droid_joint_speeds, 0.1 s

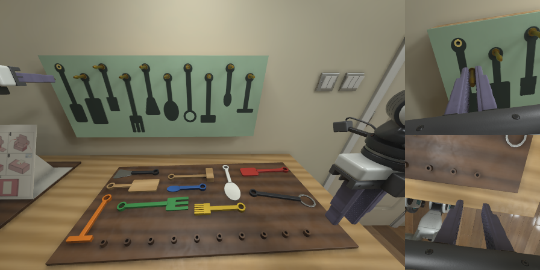R joints 112 74 -91 121 -74 105 -132, 352 -330 179, 0 0 -100, 2 -100 0, 34. L joints 122 73 -100 76 89 -29 5, 679 540 453, 99 0 -12, 0 -100 0, 11. Torso joints 313. Base. Head -1 27. Camera 161 -1 492, 89 -1 -45, -1 -100 0

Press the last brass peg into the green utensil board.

[0.00, 0.01, 0.00, 0.01, 0.00, 0.00, 0.00, 0.73, -0.41, -0.58, 0.46, -1.09, 1.01, 0.09, -1.22, 1.00, 0.001, 0.000, 0.000, 0.00, 0.00, 0.00]
